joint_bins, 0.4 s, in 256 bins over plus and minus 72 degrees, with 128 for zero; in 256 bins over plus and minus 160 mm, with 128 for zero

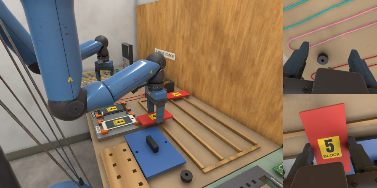R joints 21 -10 115 0 -106 15, 353 -321 41, 0 -1 -100, -59 -81 0, 65. L joints -17 18 89 0 -107 38, 520 80 76, 0 0 -100, 35 -94 0, 76. Torso joints 688. Base. Camera -176 -556 405, 79 45 -42, 48 -88 -2

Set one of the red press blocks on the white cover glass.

96 108 144 128 132 161 158 128 128 128 128 128 128 207 128 128 128 128
